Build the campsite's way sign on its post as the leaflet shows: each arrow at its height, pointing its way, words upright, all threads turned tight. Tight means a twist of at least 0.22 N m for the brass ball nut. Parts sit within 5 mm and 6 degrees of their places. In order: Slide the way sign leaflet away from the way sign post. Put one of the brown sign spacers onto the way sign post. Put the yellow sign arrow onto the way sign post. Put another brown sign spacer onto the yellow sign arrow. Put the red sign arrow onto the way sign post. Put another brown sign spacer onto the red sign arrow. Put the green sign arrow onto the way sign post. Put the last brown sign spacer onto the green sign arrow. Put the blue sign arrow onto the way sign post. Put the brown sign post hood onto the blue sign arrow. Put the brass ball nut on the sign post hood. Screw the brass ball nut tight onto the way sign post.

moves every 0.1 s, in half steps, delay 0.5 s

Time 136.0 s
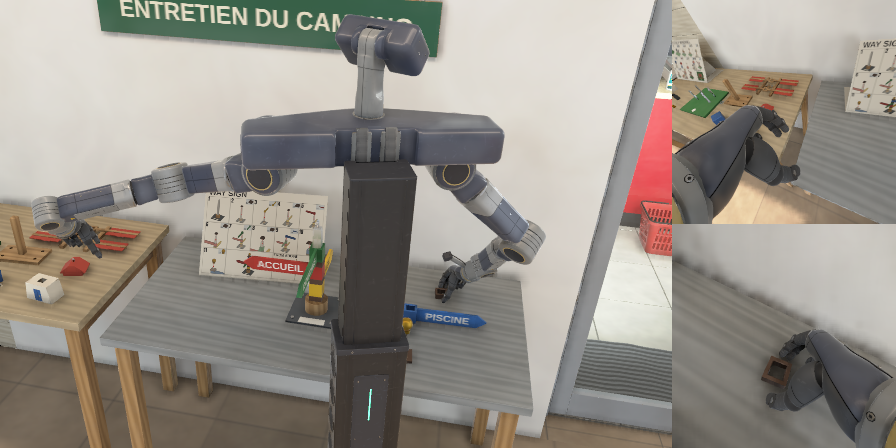C529 R596802675463593504509500600060t515507624i523581625m507583625r490540566l479539560e622704590 L340732615538590520547500412056t515488625i524418625m506417625r490460566l479460559e401675603

Rt500504500i500495500m500496500
Rt500504500i500495500m500496500
Rt500504500i500495500m500496500
Rt500499500i500501500m500496500
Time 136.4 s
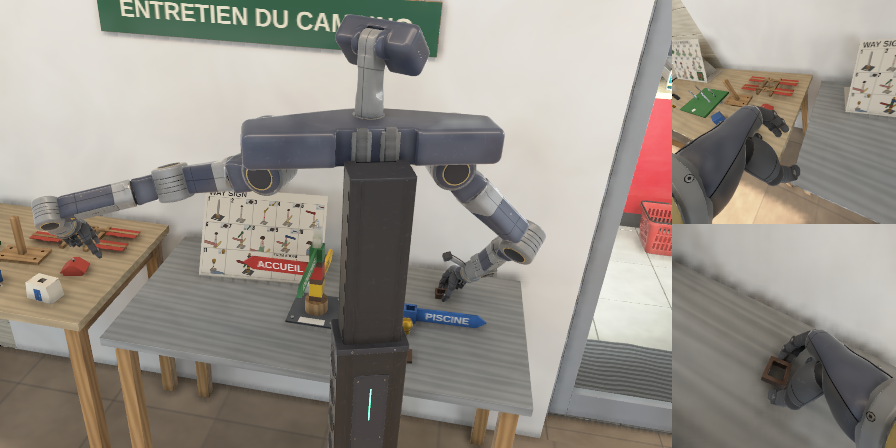C529 R596802675463593504509500600048t515513624i523575625m507577625r490540566l479539560e622704590 L340732615538590520547500412056t515488625i524418625m506417625r490460566l479460559e401675603

Rt500499500i500501500m500496500
Rt500502500i500498500m500501500
Rt500508499i500495499m500499499l500500499
Rt501513498i500494499m500498499r500500497l500500498
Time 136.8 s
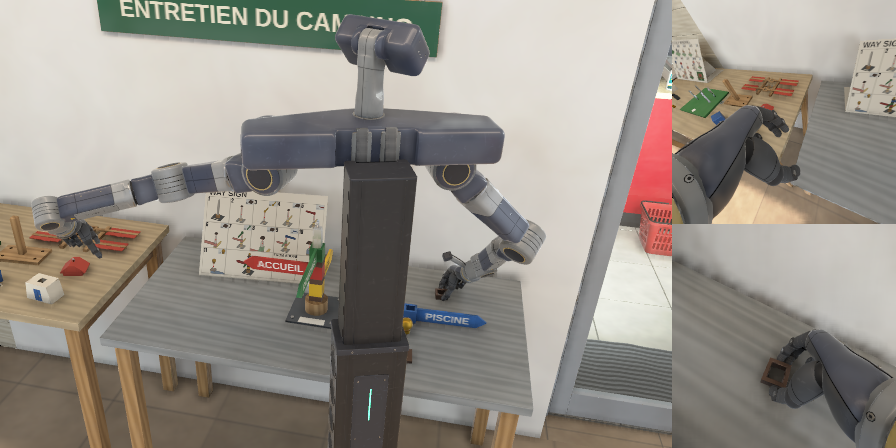C529 R596802675463593504509500600039t515517624i524570625m506572625r490540566l479539560e622704590 L340732615538590520547500412056t515488625i524418625m506417625r490460566l479460559e401675603

Rt501514498i499493499m500495499l501500497
R500496498r500500497
R502478499i499492498m499494498r500500497l501501497
R502456500r500500497
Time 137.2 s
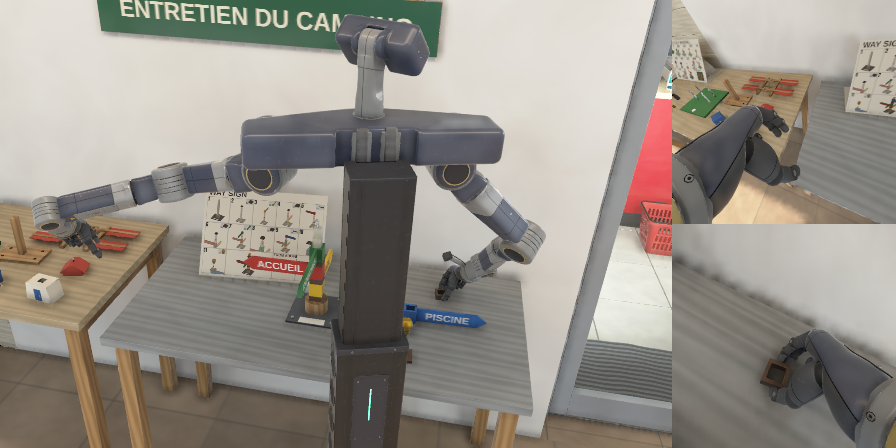C529 R596802675463593504509500600038t515516624i524569626m507570625r490540566l479539560e622704590 L340732615538590520547500412056t515488625i524418625m506417625r490460566l479460559e401675603

R494432499500498500500r500500497l500500498
R482416496500492500500m500495499r500500497l500500498
R463414493500484500500
R438420493500474502500r500501497l500501498
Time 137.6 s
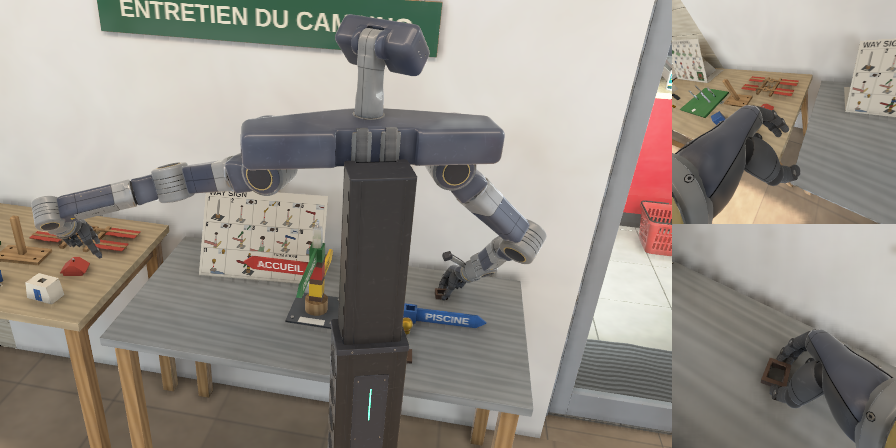C529 R596801675463593504510500600036t515519624i524569626m507570625r490540563l479539557e622703590 L340732615538590520547500412056t515488625i524418625m506417625r490460566l479460559e401675603

R422430492500468502500
R416436492500464500500
R412438491500464500500r499501499l500501499
R412438489500464502500
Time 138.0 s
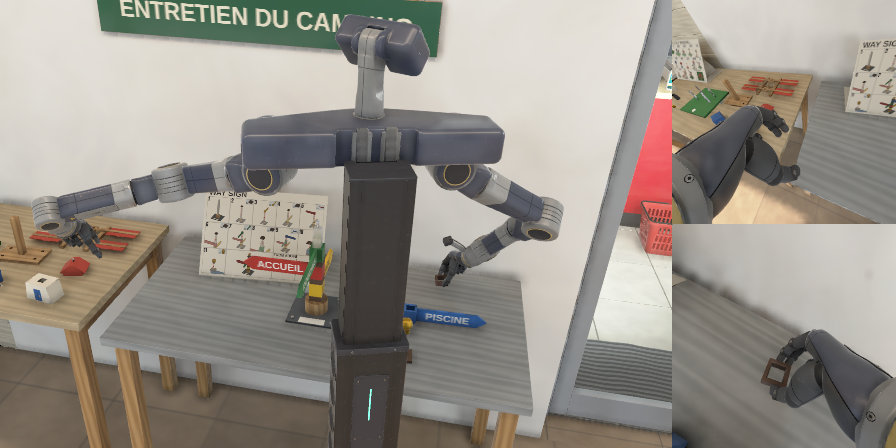C529 R593786675463593502506500600036t515518624i524568625m506569625r490540559l479539554e633689594 L340731615538590520547500412056t515488625i524418625m506417625r490460566l479460559e401675603

R412438489500462502500
R412436491500462500500r500502499l500501499
R412436491500464500500
R412438491500464502500
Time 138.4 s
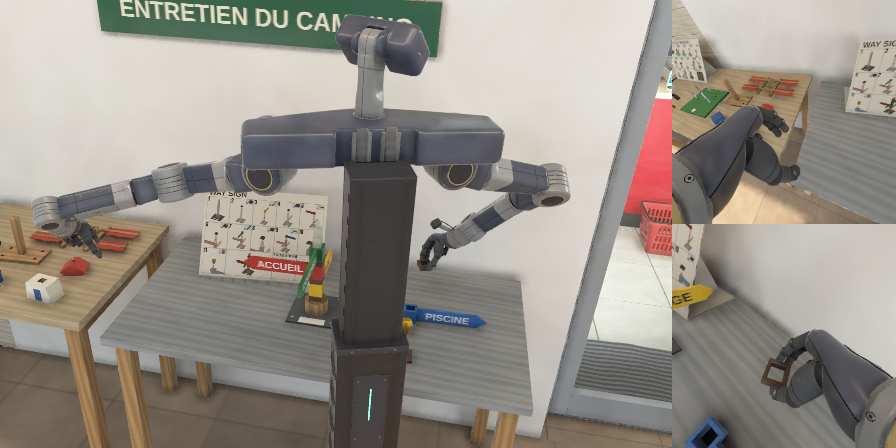C529 R576771673464593493481500598036t515518624i524568625m506569625r491541557l479540552e638672607 L340732615538590520547500412056t515488625i524418625m506417625r490460566l479460559e401675603

R412438489500464502500
R412438489500464500500
R412438489500464500500
R414438490500464502500
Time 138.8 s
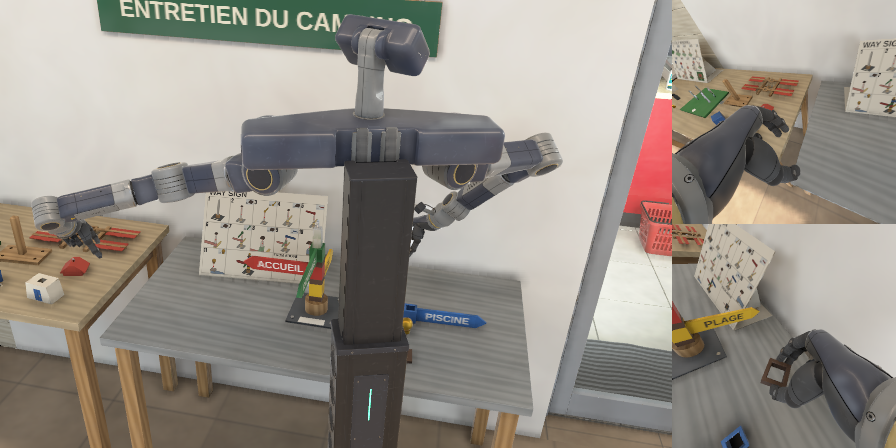C529 R557757670467593483455500589036t515518624i524568625m506569625r490542556l478542551e634658623 L340731615538590520547500412056t515488625i524418625m506417625r490460566l479460559e401675603

R414438490500464502500
R414438492500464500500
R412438489500464500500e445486540
R414438490500464502500e439490539
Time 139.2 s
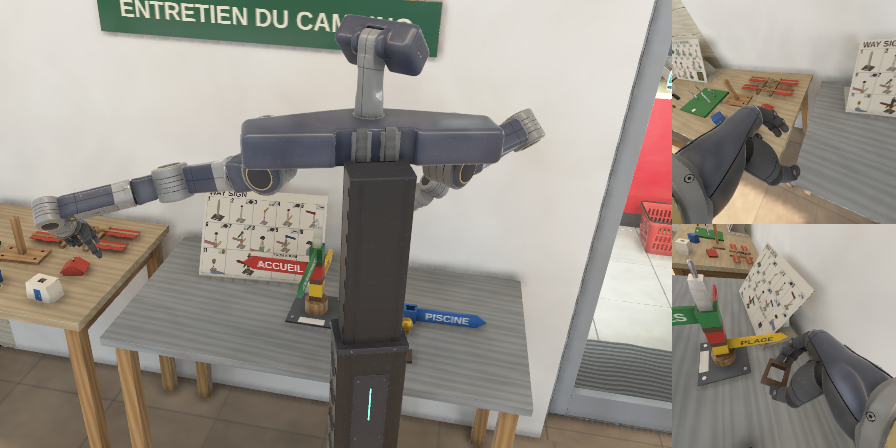C529 R537744668473593475432500574036t515518624i524568625m506569625r490543556l478542551e625647637 L340732615538590520547500412056t515488625i524418625m506417625r490460566l479460559e401675603

R416440490500464502500
R420444489500466502500
R432458490500472500500
R448474492502480500500e447504522
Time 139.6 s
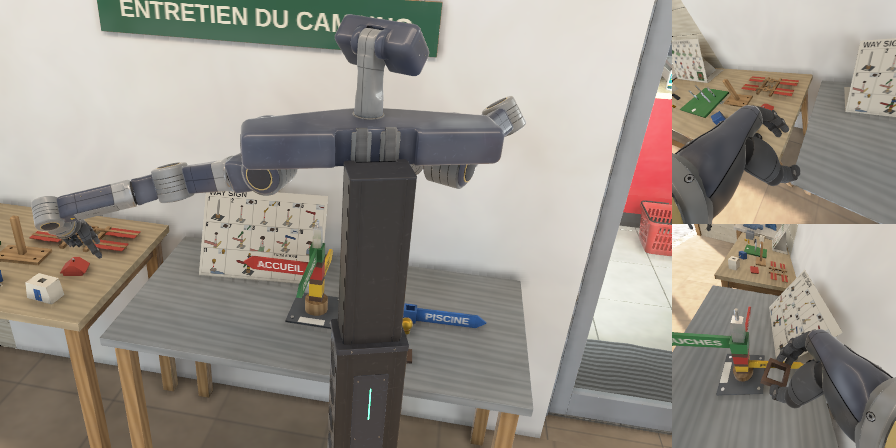C529 R518730666481593468415501552036t515518624i524568625m506569625r490543556l478542551e614642646 L340732615538590520547500412056t515488625i524418625m506417625r490460566l479460559e401675603

R468492494501488502500e466510514
R486504497500494502500e479516509
R497506497e488512505
Re493504502
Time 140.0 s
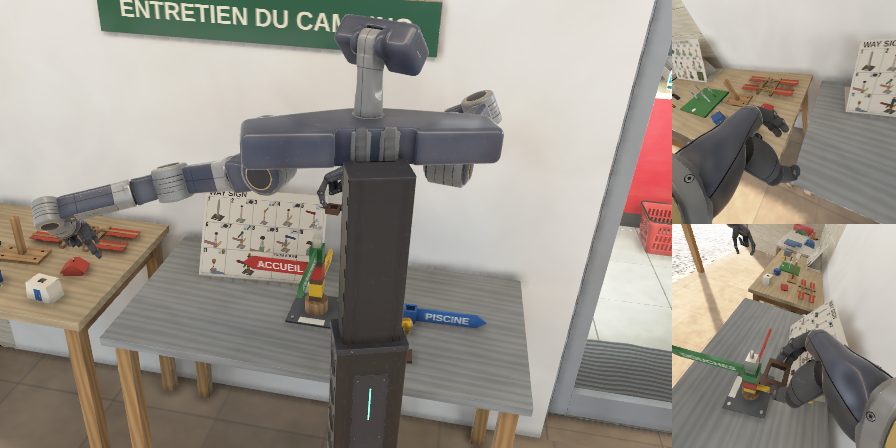C529 R500718664490593464404500528036t515518624i524568625m506569625r490543556l478542551e600640654 L340732615538590520547500412056t515488625i524418625m506417625r490460566l479460559e401675603

hold
hold
hold
R502500499500498500500
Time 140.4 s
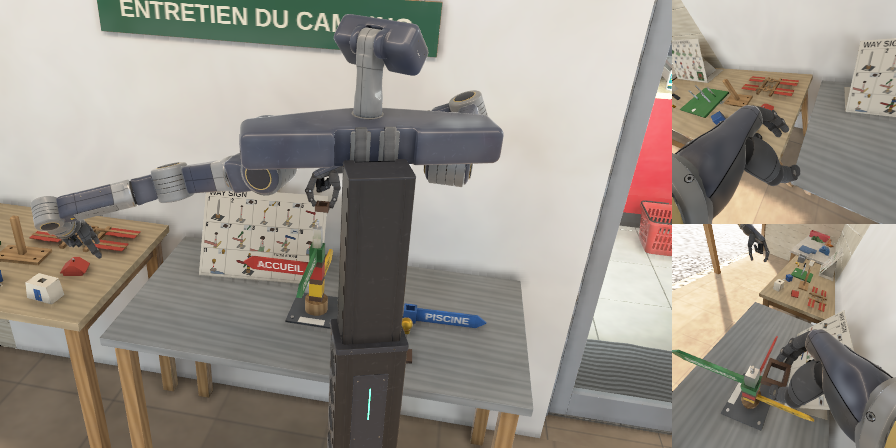C529 R493717663493593463402500520036t515518624i524568625m506569625r490543556l478542551e593641657 L340732615538590520547500412056t515488625i524418625m506417625r490460566l479460559e401675603

hold
hold
hold
R503498497
hold
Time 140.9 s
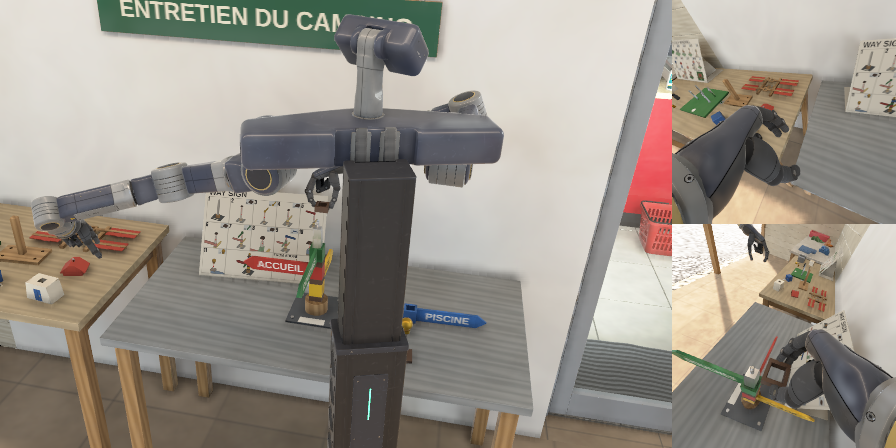C529 R493717663493593463402500520036t515518624i524568625m506569625r490543556l478542551e592642658 L340732615538590520547500412056t515488625i524418625m506417625r490460566l479460559e401675603

R502498492502502500500
R497500477502504500500
R494502464502504499500
R492504455502506499500
R492506457502506499500
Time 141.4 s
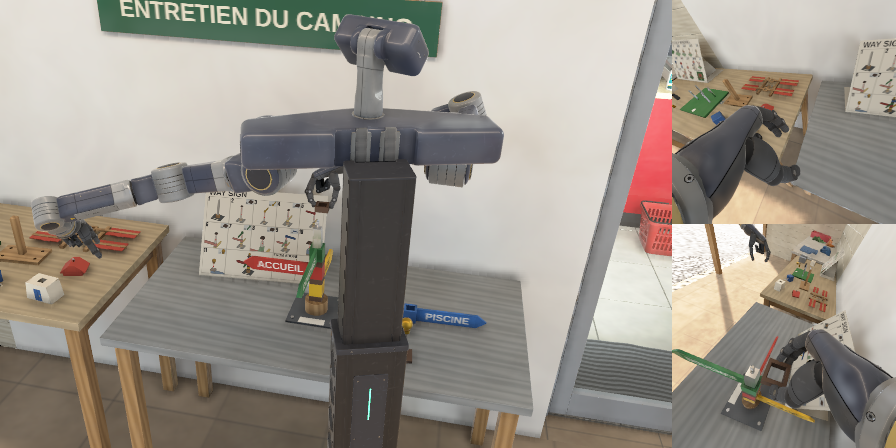C529 R493717663493593463402500519036t515518624i524568625m506569625r490543556l478542551e592642658 L340732615538590520547500412056t515488625i524418625m506417625r490460566l479460559e401675603

R493508468e481478502
R498514481502502500500
R500520490
R503524497
